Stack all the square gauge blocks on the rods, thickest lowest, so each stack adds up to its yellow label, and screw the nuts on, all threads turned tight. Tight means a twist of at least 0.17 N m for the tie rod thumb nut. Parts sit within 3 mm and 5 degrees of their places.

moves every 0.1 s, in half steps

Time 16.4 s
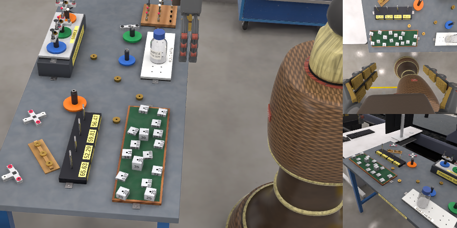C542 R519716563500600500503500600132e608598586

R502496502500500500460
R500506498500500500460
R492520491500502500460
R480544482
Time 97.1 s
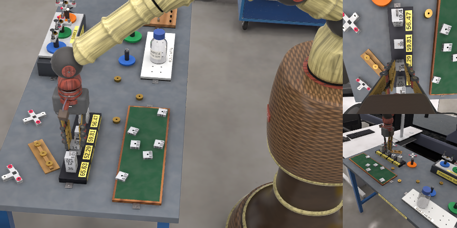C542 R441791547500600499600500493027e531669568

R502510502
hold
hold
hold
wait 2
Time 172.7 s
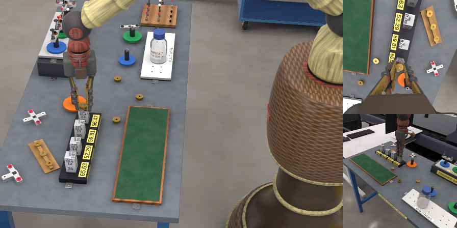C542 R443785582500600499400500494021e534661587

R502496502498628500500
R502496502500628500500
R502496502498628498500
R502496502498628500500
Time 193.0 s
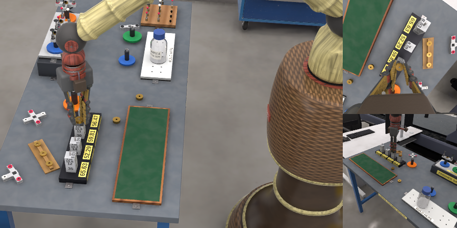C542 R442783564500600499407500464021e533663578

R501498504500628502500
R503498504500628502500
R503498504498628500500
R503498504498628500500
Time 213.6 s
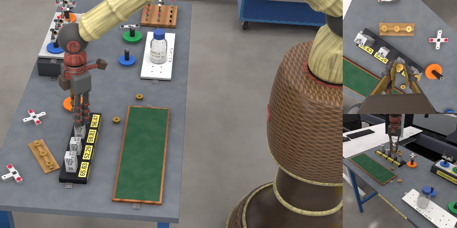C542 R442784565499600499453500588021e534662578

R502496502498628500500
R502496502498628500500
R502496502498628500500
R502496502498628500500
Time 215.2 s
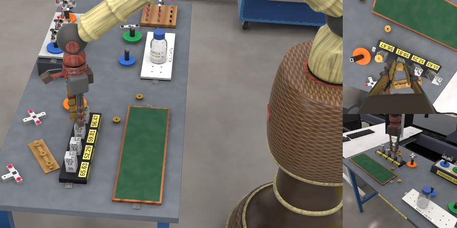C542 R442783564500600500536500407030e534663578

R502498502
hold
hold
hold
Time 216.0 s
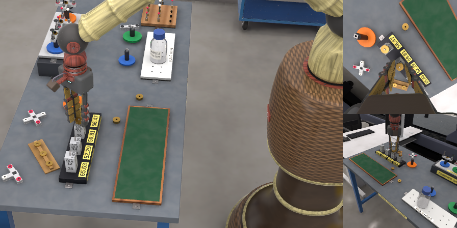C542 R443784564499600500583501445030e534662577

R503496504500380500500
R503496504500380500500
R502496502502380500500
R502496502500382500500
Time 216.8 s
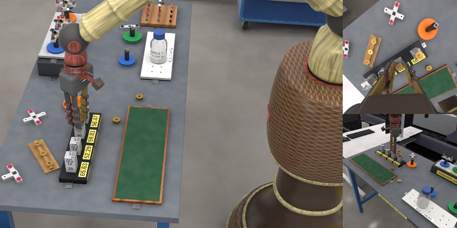C542 R443784565499600499547502588030e534662578

R500496502502380500500
R500496502502380500500
R502496502500380500500
R502496502500382500483
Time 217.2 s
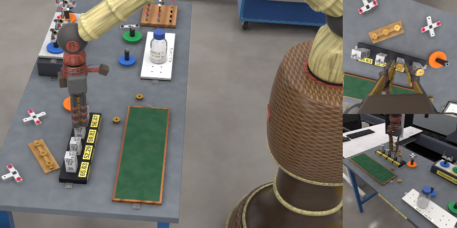C542 R442784565499600499465501594030e534663578

R502496502500382502500
R502496502500388502500
R502496502500426500500
R502496502500470500500
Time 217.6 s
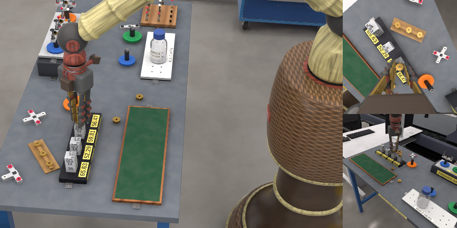C542 R442784565499600499417500555022e534662578

hold
hold
hold
hold
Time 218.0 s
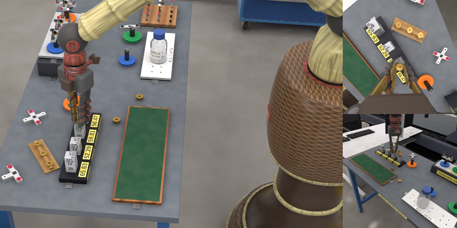C542 R442784565499600499416500555021e534663578

R500496502500546500500
R500496502500590500500
R500496502500616500500
R500496502498618500500
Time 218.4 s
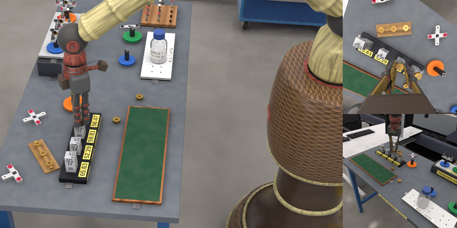C542 R443784565499600499461500592021e534663578

R500496502498620500500
R503496504498620500490
R503496504498620500500
R503496504498620500500
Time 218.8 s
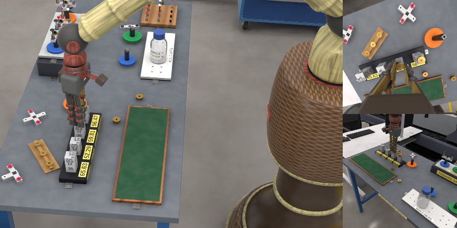C542 R443784564499600499541501591021e534662578

R503496504498620500500
R503496504498620500500
R503496504498620502500
R503496504500616502500
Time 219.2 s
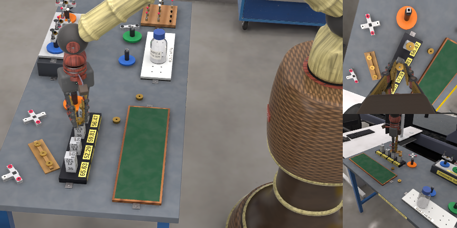C542 R443784564499600500595501532021e534662578

R503496504500596500500
R503496504498570500500
R503496504500540500500
hold
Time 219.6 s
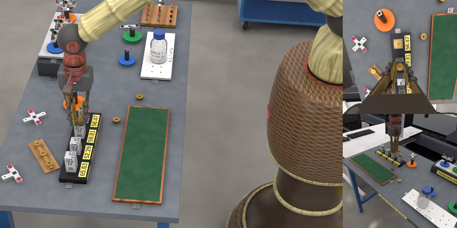C542 R442784564499600500600501490021e534662578

hold
hold
R503496504500534500500
R503496504500562500500
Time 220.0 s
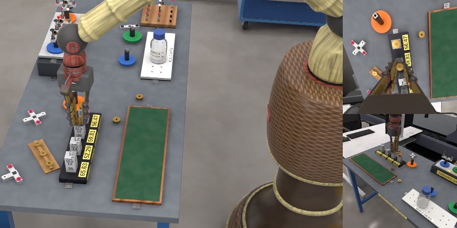C542 R442784564499600500597501476021e534663578

R503496504500552500500
hold
hold
hold
R503496504500502502512
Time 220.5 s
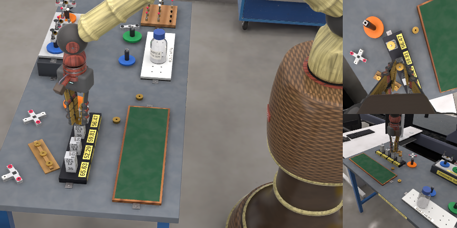C542 R442784564499600500593500462021e534663578

hold
R503496504500502500500
hold
hold
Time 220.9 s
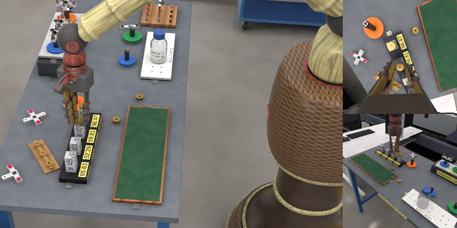C542 R442784565499600500592500461033e534663578

hold
hold
hold
hold
R504480501
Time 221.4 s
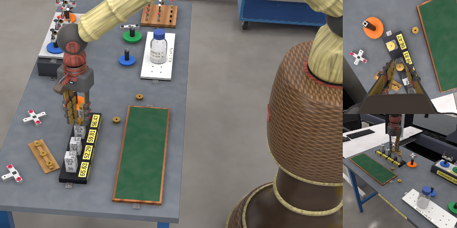C542 R442784564499600500592501461033e534663578

R507466507500498500500
R524456528500484502500
R546464554500466500500
R562482575500440500500
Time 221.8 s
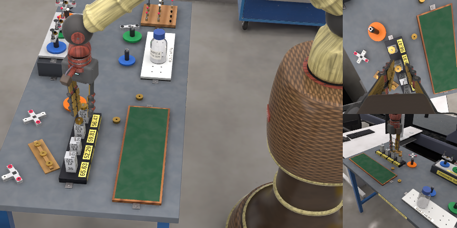C542 R447778569499600500596501472033e538654580

R568500582500420500500
R571516586500408500500
R570520584502406498500
R570524584502404498500
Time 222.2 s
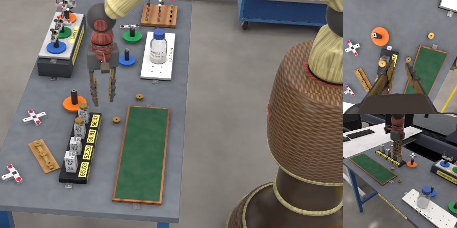C542 R461780586498600499595502531033e544646589

R570526584502404500500
R570528584502406500500
R570528582502408500500
R564530575502412500500
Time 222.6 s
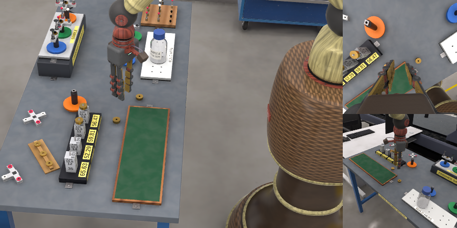C542 R474786603498600499557502582033e549643598

R557530568502420500500
R546530554502434500500
R533528540502448500500
R523524522502468500500
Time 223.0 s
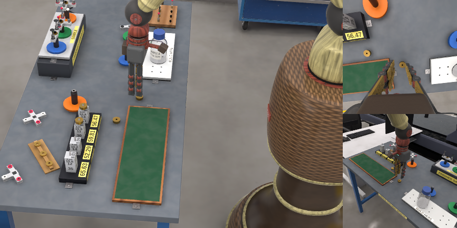C542 R484793614498600499512501599033e551643604

R513518512
R505508503500498500500
hold
hold
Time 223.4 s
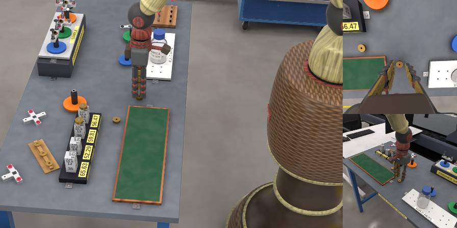C542 R485796615499600499506501600033e550645605

hold
hold
hold
R500496500
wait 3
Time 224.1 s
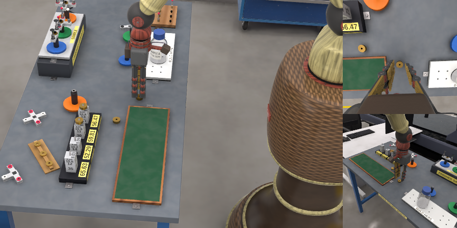C542 R485796615499600499506501600033e550645605

R502506500
R502516500
R504522499
R502520500500500500481
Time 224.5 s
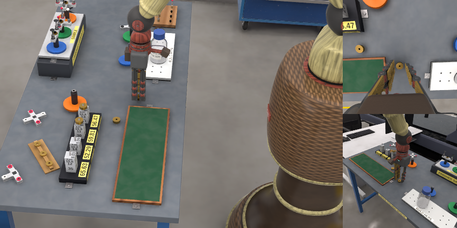C542 R485799615499600499506501600033e549647605

R504514499
R502508500
hold
hold
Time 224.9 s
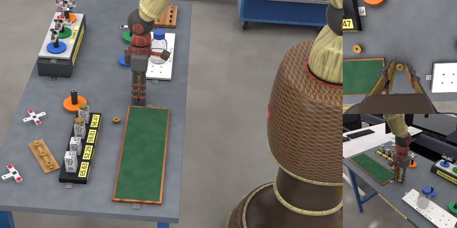C542 R485802615499600499506501600029e548649606

hold
hold
hold
hold
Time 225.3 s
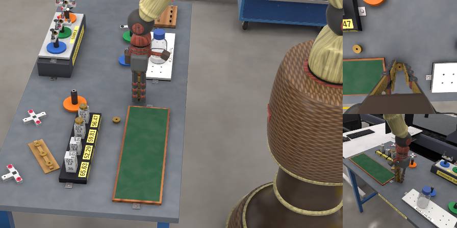C542 R485801615499600499506501600022e548649606

hold
R500482500500500500490
R497466495500498500500
R485450475500482500500
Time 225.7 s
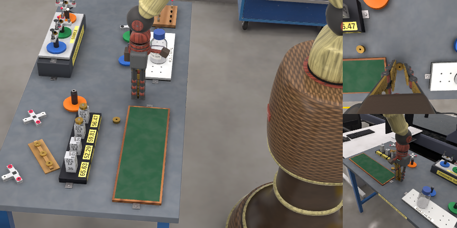C542 R484798614499600499505501600021e549647605

R474448452500460500500
R463452438500434500500
R460460435500414500500
R458466433500404500500
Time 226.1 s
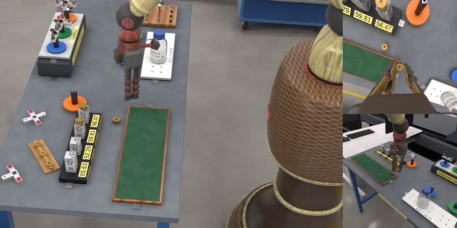C542 R477789602499600499457500590021e549644599

R458468433500402500500
R459472431500400500500
R459472431498400500500
R457474431498402500500
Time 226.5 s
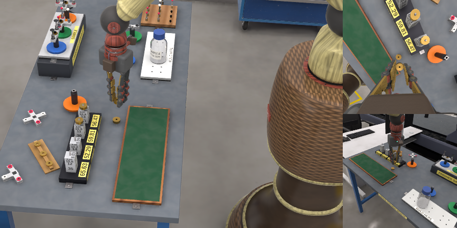C542 R468784588500600499409501542021e547645591

R457474431498402500500
R458474433498402502500
R458474433498402502500
R457474431498402502500
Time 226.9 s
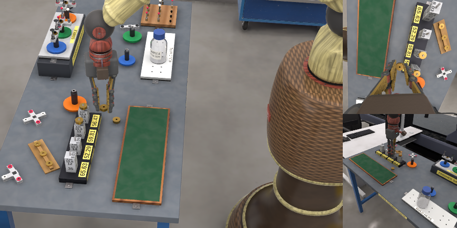C542 R459779574500600499403500474021e543648584

R457478431500400500500
R457480431500400500500
R457482431500402500500
R457486431498402502500
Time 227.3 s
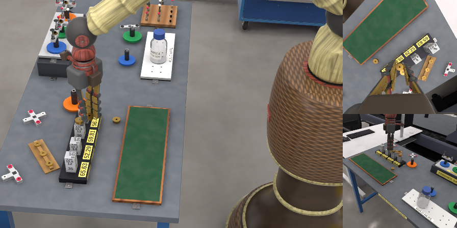C542 R449776559501600500442501418021e539654576

R457490431498404502500
R463502440498414502500
R472510453498430500500
R484516473498456500500
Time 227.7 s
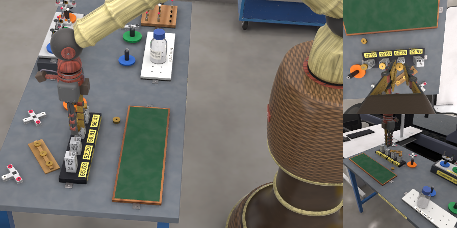C542 R442777547501600500495500400021e535662569

R494514489
R502508500498496502500
hold
hold
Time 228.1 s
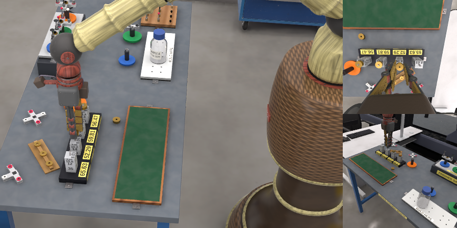C542 R441779547500600499499499400021e534664569

R502496502
hold
hold
R503496504
R503496504
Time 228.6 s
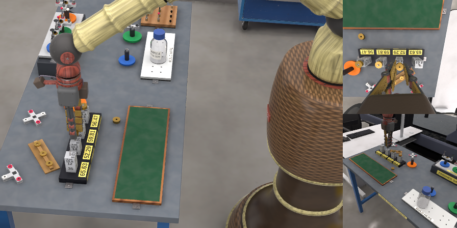C542 R441779547500600499499499400021e534665569

hold
hold
hold
R502498502
R500502502
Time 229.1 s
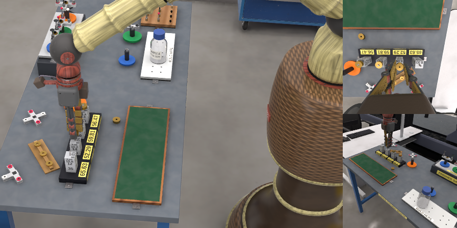C542 R441780547500600499499499400021e534665569

R501506504
R503506504
R502506502
R502506502
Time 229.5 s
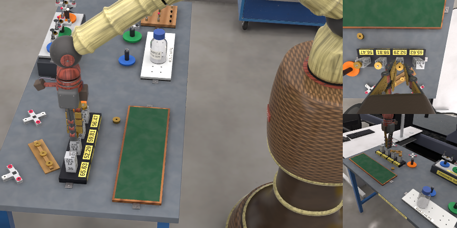C542 R441782547500600499499499400021e534666569

R502506502
R502506502
R502508502
R502506502
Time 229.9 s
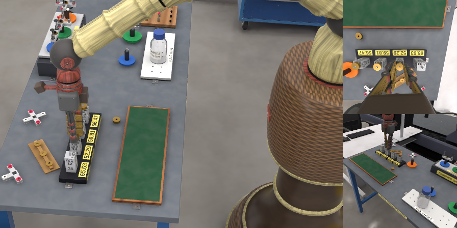C542 R441784547500600499499499400021e533668569

R502500502500500502500
R502498502
hold
hold
R502498502500550500500
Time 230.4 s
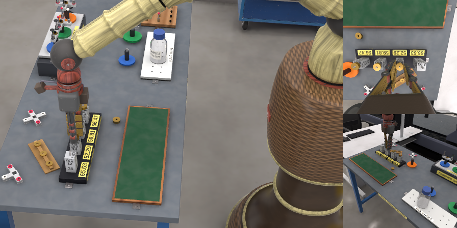C542 R441784547500600500499500400021e533668568

R502498502500600500500
R500498502500626500500
R502498502500628500500
R502498502500628500500
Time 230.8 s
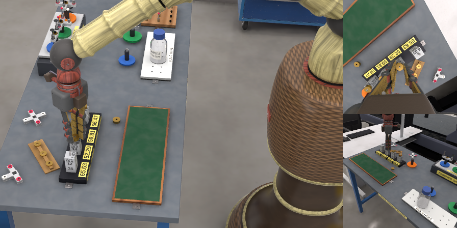C542 R441784547500600499430500429021e533668569

R502498502500628500500
R502498502500628500500
R502498502500628500500
R502498502500628500500
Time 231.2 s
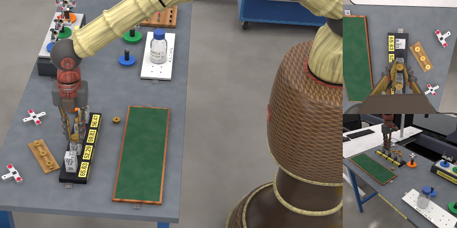C542 R441784547500600499401500510021e533668569

R502498502500628500500
R502498502500628500500
R502498502500628502500
R502498502500628502500
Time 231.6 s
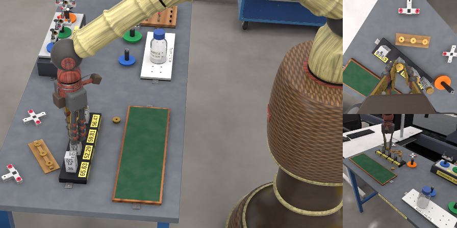C542 R441784547500600499446500584021e533667569

R502498502498628500500
R502498502498628500500
R502498502500628502500
R502498502500628502500
